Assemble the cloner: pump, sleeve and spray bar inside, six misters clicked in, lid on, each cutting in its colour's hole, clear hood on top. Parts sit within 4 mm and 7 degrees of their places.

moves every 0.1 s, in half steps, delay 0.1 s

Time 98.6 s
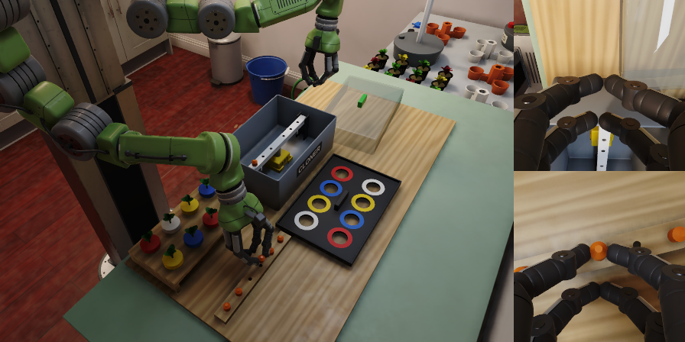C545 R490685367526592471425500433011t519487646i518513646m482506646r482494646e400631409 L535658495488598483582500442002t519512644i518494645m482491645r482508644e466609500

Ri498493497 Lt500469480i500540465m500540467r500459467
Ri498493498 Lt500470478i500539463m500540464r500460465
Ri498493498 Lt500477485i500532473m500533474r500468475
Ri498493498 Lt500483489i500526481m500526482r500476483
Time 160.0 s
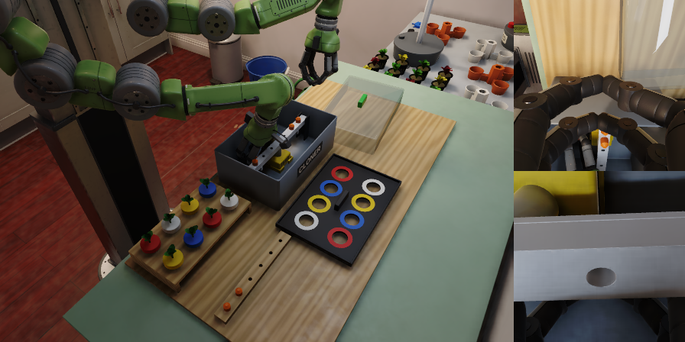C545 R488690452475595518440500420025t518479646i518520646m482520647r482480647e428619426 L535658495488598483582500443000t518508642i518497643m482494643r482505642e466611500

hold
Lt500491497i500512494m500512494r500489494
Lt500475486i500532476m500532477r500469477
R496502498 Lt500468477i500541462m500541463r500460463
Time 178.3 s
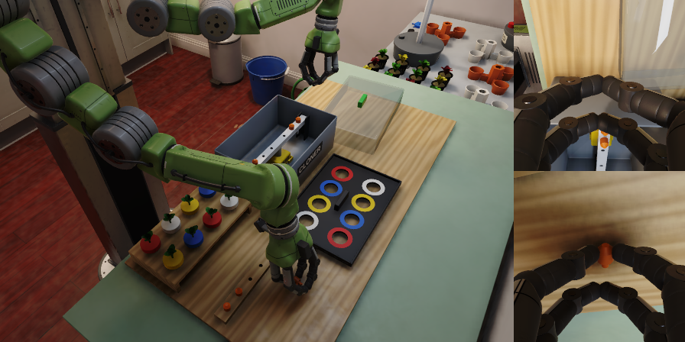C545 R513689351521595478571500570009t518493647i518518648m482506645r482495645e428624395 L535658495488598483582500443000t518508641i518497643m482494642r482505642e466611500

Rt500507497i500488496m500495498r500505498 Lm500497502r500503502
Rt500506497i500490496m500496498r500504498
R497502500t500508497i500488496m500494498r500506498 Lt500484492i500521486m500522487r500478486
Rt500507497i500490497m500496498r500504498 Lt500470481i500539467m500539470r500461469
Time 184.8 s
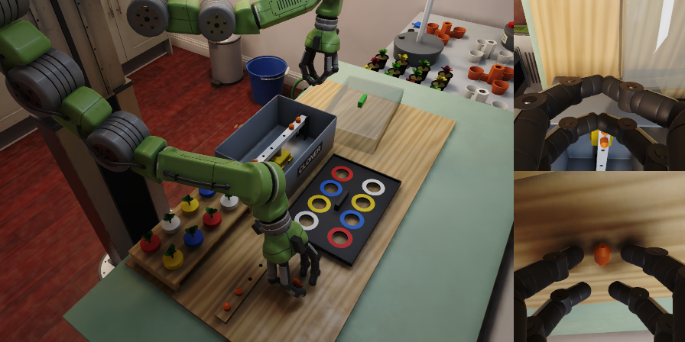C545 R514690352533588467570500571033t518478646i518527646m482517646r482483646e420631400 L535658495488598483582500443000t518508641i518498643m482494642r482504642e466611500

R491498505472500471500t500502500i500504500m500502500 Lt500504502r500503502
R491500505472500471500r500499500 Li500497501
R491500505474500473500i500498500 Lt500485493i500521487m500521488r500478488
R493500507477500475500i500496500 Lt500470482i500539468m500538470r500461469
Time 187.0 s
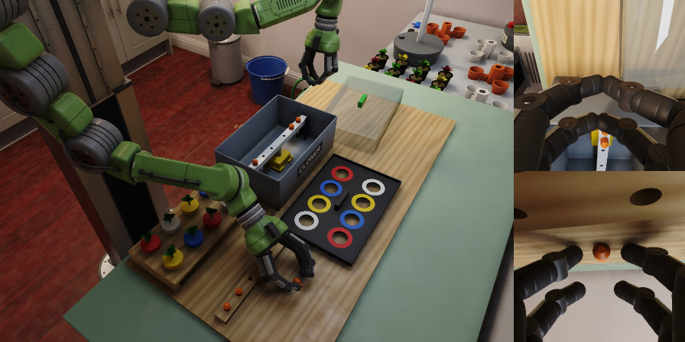C545 R513689353558558442571500571031t518479646i518526647m482521647r482479647e402642410 L535658495488598483582500443000t518509642i518497643m482493643r482505642e466611500

Lr500503502
Lt500490496i500514492m500514492r500487492
Ri500500499 Lt500474486i500534474m500533476r500467476
Lt500467476i500541459m500541461r500458460
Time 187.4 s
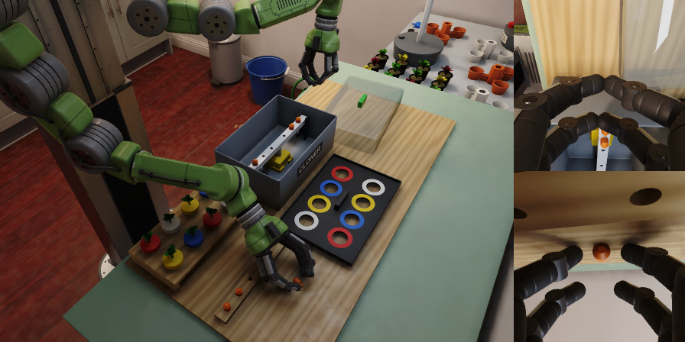C545 R513689353558558442571500571031t518479646i518526647m482521647r482479647e402642410 L535658495488598483582500443000t518509642i518498643m482494642r482505642e466611500

Lt500474482i500536468m500536470r500464469
Ri500501500 Lt500480487i500529477m500528479r500471478
Lt500487492i500522485m500521487r500479486
Lt500493496i500514492m500513493r500486493
Lt500500499i500505498m500505499r500495499
Lt500505502i500496503m500496503r500504503
Lr500503502
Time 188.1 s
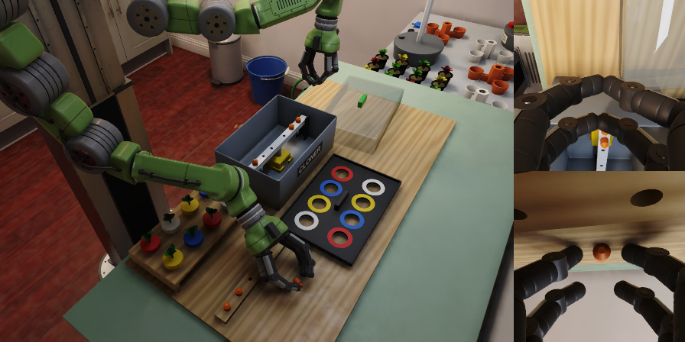C545 R513689353558558442571500571031t518479646i518526646m482521647r482479647e402642410 L535658495488598483582500443000t518509642i518497643m482493642r482505643e466611500

hold
Lt500491497i500513493m500514494r500486494
Ri500501501 Lt500476487i500533476m500533478r500467478
Lt500468478i500541461m500542463r500459462
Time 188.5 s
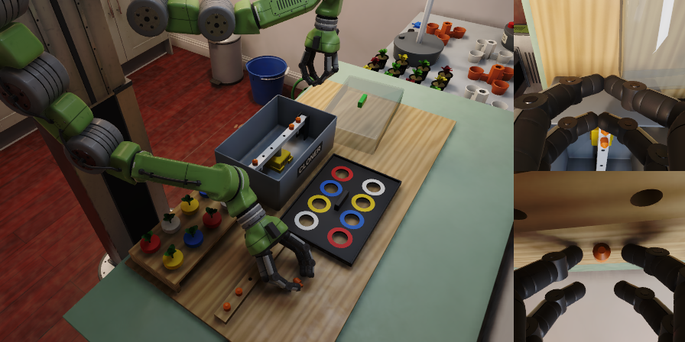C545 R513689353558558442571500571031t518479646i518526646m482521647r482479647e402642410 L535658495488598483582500443000t518510643i518497645m482493643r482506643e466611500

Lt500476484i500533472m500535473r500466472
Lt500483489i500526480m500527481r500474481
Lt500490494i500518488m500519489r500482489
Lt500497498i500509495m500510495r500491495
Lt500503501i500500501m500500501r500499500
Lt500505502i500496503m500496502r500503502
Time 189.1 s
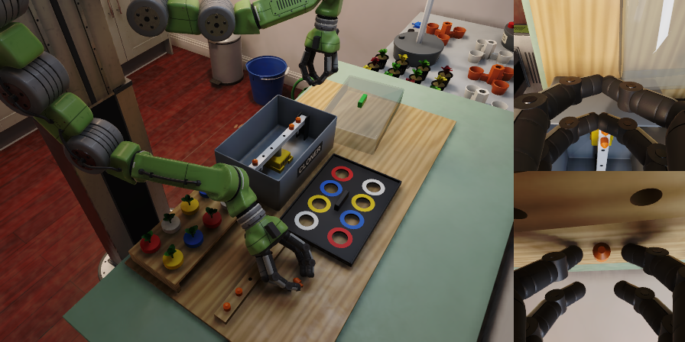C545 R513689353558558442571500571032t518479646i518526647m482521647r482479647e402642410 L535658495488598483582500443000t518508642i518497643m482494643r482505643e466611500

Li500496502
Lt500492497i500512494m500512494r500489494
Lt500476487i500532476m500532477r500469477
Lt500468478i500541461m500541463r500460462
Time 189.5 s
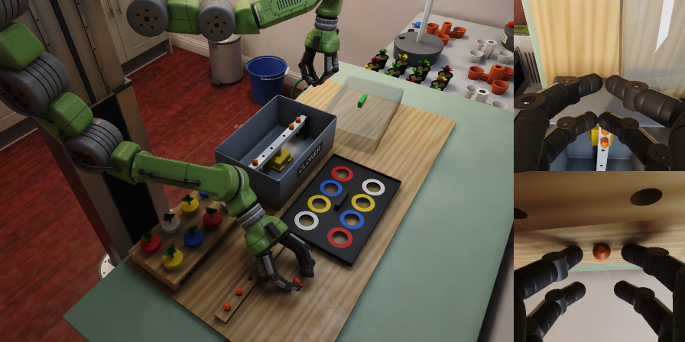C545 R513689353558558442571500571032t518479646i518526647m482521647r482479647e402642410 L535658495488598483582500443002t518512643i518494645m482491644r482507644e466611500

Lt500476484i500533472m500533473r500467473
Lt500483489i500526480m500525482r500475482
Lt500490494i500518488m500517490r500483490
Lt500497498i500509495m500509496r500491496
Lt500503501i500500501m500500501r500500501
Lt500505502i500496503m500497503r500503503
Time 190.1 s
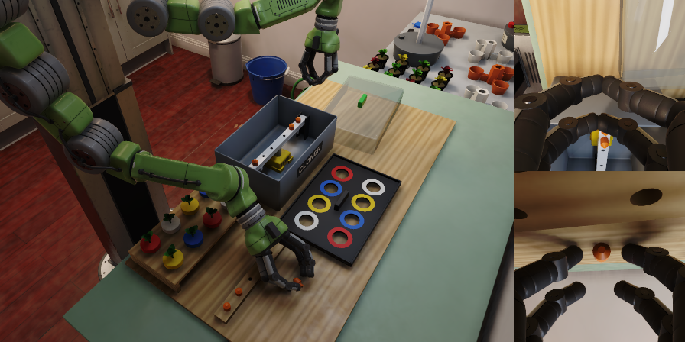C545 R513689353558558442571500571032t518479646i518526647m482521647r482479647e402642410 L535658495488598483582500443000t518508642i518497643m482494642r482505642e466611500

Ri500500499 Li500496502
Lt500492497i500512494m500511494r500489494
Lt500476487i500532476m500532477r500468477
Lt500468478i500541461m500541462r500459462
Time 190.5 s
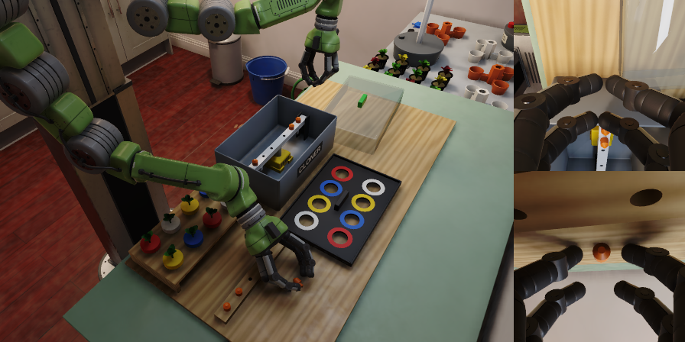C545 R513689353558558442571500571031t518479646i518526646m482521647r482479647e402642410 L535658495488598483582500443002t518512643i518495645m482491644r482507644e466611500

Lt500476484i500533472m500533474r500467473
Ri500500501 Lt500483489i500526481m500525483r500475482
Lt500490494i500518489m500517490r500483490
R499498501t500503500i500498500m500496500r500504500 Lt500496498i500509495m500509496r500491496
R500498500t500504500i500495500m500495500r500505500 Lt500503501i500499501m500500501r500500501
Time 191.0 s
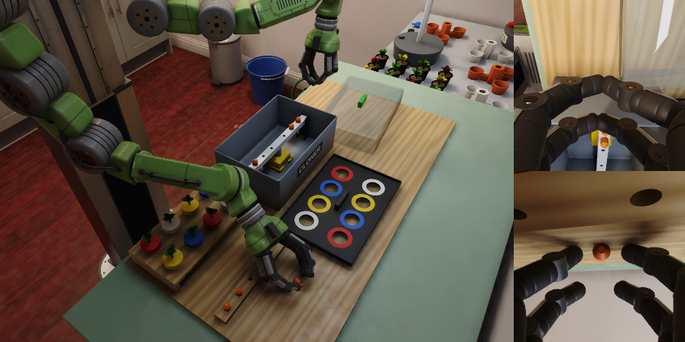C545 R513689353558558442571500571031t518479646i518526647m482521646r482479647e402642410 L535658495488598483582500443000t518508642i518498643m482494642r482504642e466611500

R501498499t500504500m500495500r500505500 Lt500505502i500495503m500497503r500504503
R501498499t500504500i500495500m500495500r500505500 Li500496502r500503502
Rt500504500i500495500m500495500r500505500 Lt500491497i500512494m500512494r500489494
Rt500504500i500495500m500495500r500505500 Lt500475487i500533476m500532477r500468477
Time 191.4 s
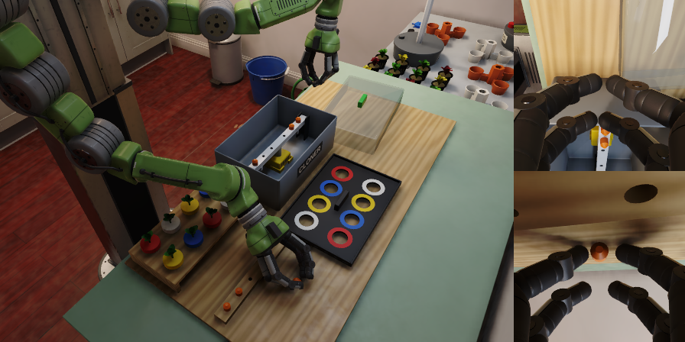C545 R513689353558558442571500571020t518485646i518521646m482515647r482485647e403642410 L535658495488598483582500443002t518512643i518494645m482491644r482507644e466611500

Rt500504500i500495500m500495500r500505500 Lt500468478i500541461m500541462r500459462
Rt500504500i500495500m500495500r500505500 Lt500476484i500533471m500533473r500467473
R497492500501500501500t500504500i500495500m500495500r500505500 Lt500483489i500526480m500525482r500475482
R499478499506498506500t500499500i500500499m500495500r500505500 Lt500490494i500518488m500517490r500483490
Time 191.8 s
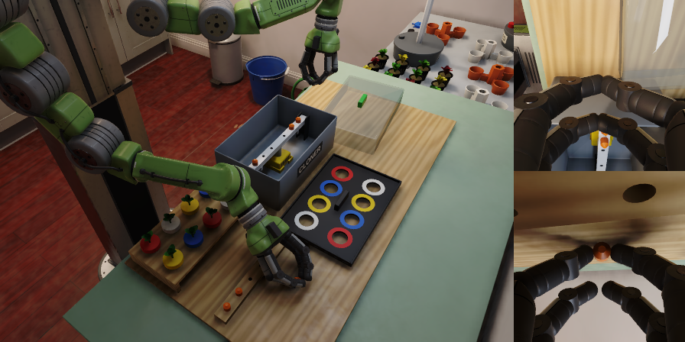C545 R513689353558558442571500571012t518489647i518517647m482509647r482491647e403642410 L535658495488598483582500443000t518506642i518497643m482495641r482504641e466611500

R497466497511496512500t500503499i500495498m500496498r500504498 Lt500497498i500510495m500509496r500491496
R497466497518494519500t500507496i500489495m500492495r500508495 Lt500503501i500500501m500500501r500500501
R499474499523492525500t500512495i500484494m500487492r500513492 Lt500505502i500496503m500497503r500503503
R500480497525490529500 Li500496502
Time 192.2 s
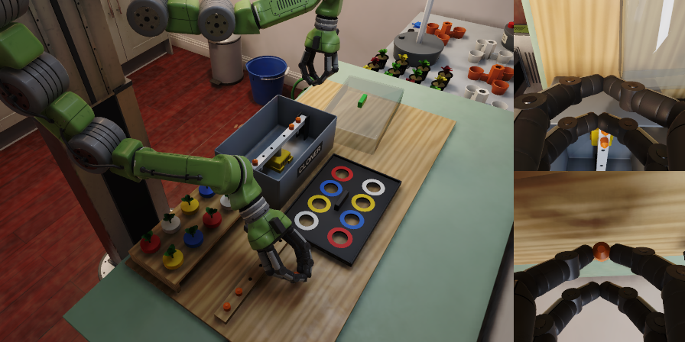C545 R513683353553568450568500573010t518489646i518515646m482506646r482494646e405640408 L535658495488598483582500443000t518510643i518496644m482493643r482506643e466611500

R500484497525488529500t500510496 Lt500499501i500501500m500501500r500499500
R499482499525486529500m500488495r500512495 Lt500482491i500524484m500524485r500477485
R496484501523482527500 Lt500469481i500540466m500540468r500460467
R494486503519478526500 Lt500469477i500541460m500541462r500459461
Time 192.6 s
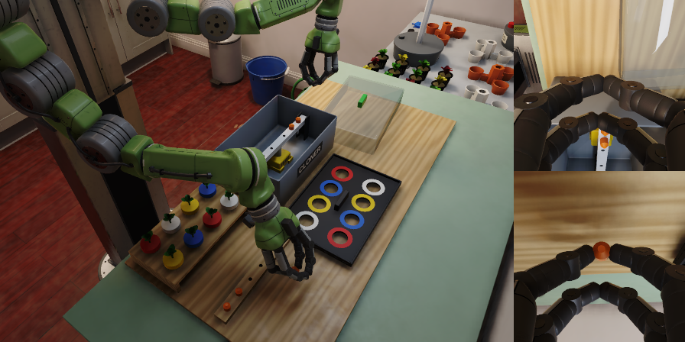C545 R513681353541585468561500579010t518490646i518515646m482506645r482494645e414634402 L535658495488598483582500443000t518508643i518498643m482494643r482504643e466611500

R494486503516476526500 Lt500476483i500534471m500535472r500466472
R494488506515472524500 Lt500482489i500528480m500527481r500473481
R493490504512470522500 Lt500489493i500520487m500519488r500481488
R491494505508466517500 Lt500495497i500511494m500511495r500490495
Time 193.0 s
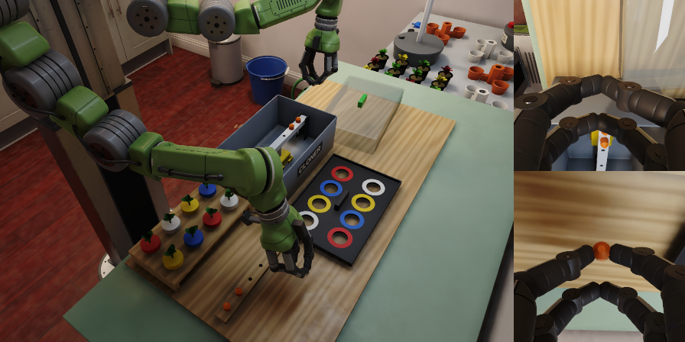C545 R512679355531594483548500588010t518490646i518515646m482506646r482494646e422627397 L535658495488598483582500443000t518507642i518497643m482495642r482504642e466611500

R491494508507464516500 Lt500502501i500501500m500502500r500499500
R490496510504464513500 Lt500505501i500496502m500497502r500504502
R487498510503462511500 Lt500504501i500496502r500503502
R486500511501462510500 Lt500501500i500499500m500501500r500499500
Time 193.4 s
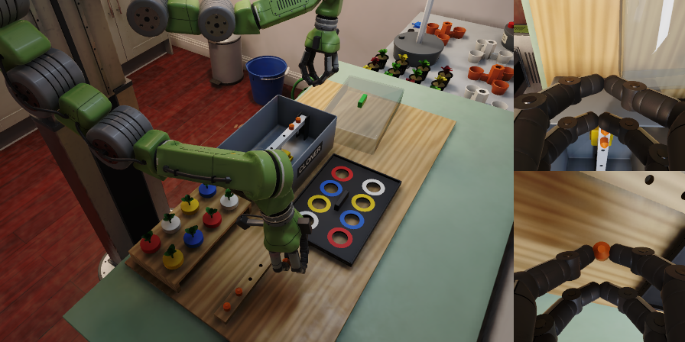C545 R510678357522598495521500598010t518490646i518515646m482506646r482494646e427622393 L535658495488598483582500443000t518511643i518495645m482492644r482507644e466611500

R488498511500462508500 Lt500483492i500522485m500523486r500476486
R490498510500462508500 Lt500470482i500539467m500539469r500460468
R490498510500462508500 Lt500469478i500539462m500541462r500459461
R488498511500462508500 Lt500476484i500533473m500535473r500466472
